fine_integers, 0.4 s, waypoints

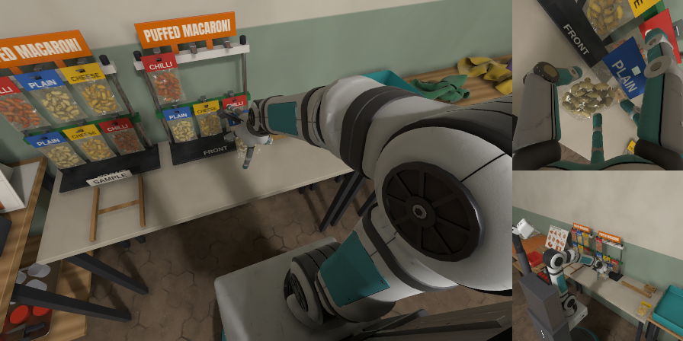R 540 8 156, 62 2 -79, 1 -100 -2, 83, tips 0 -50 146, 98 -32 141, 29 40 146, -29 39 147, -97 -32 141. Base. Camera 11 162 680, 58 -20 -79, -33 -94 0
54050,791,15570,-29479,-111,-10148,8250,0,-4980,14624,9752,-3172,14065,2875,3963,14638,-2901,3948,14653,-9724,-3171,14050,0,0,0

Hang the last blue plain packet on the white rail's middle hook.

58284,2971,24071,-26288,-222,-16928,6758,0,-4559,14553,9746,-3165,14072,2778,3709,14598,-2676,3660,14552,-9729,-3183,14043,-9,8,1
